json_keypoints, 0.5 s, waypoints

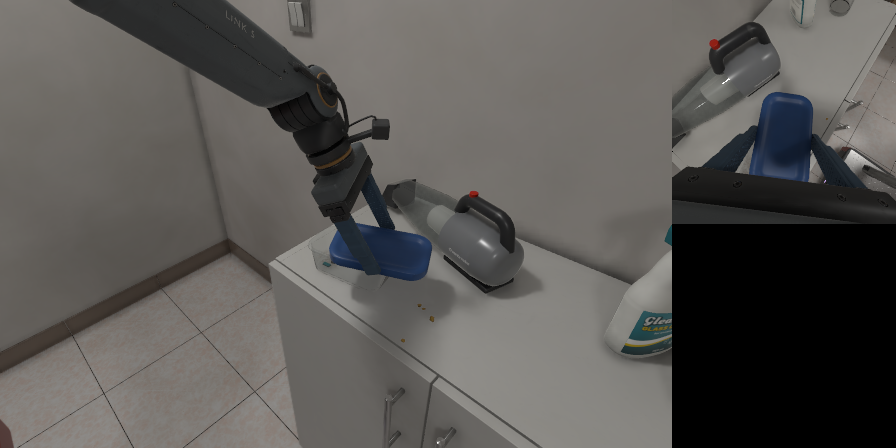R 696 -25 106, 28 -29 -91, -87 -48 -11, 97. Camera 290 -391 519, 54 63 -56, 74 -67 -4
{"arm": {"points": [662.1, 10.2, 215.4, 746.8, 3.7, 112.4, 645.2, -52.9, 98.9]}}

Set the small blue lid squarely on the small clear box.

{"arm": {"points": [666.5, 83.6, 212.3, 743.9, 56.6, 108.9, 637.7, 31.7, 94.4]}}
